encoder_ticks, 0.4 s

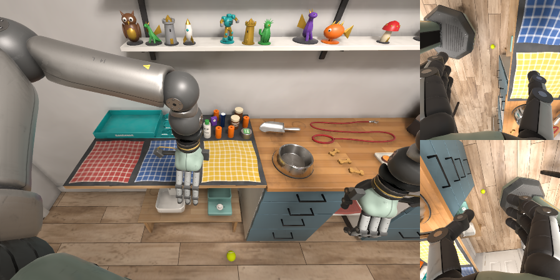R joints 120 51 -128 116 -69 11 -41, 466 -295 134, -1 1 -100, -98 -21 0, 53, tips 0 -36 145, 23 35 146, 0 35 146, -23 35 146. L joints 116 40 -113 126 -74 13 5, 426 176 172, 0 1 -100, 98 20 0, 126, tips 0 76 145, 23 -74 147, 0 -74 147, -23 -74 147. Torso joints 789. Base. Camera 128 19 651, 69 23 -69, 31 -95 0
3413,2628,588,3371,1258,2169,1577,53,0,-36,145,23,35,146,0,35,146,-23,35,146,3371,2507,760,3479,1202,2194,2101,126,0,76,145,23,-74,147,0,-74,147,-23,-74,147,789,0,0,2048

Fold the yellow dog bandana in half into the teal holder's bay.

3414,2629,588,3372,1258,2169,1576,54,0,-37,145,23,35,146,0,35,146,-23,35,146,3371,2507,761,3479,1202,2195,2102,126,0,76,145,23,-74,147,0,-74,147,-23,-74,147,789,63,71,2066
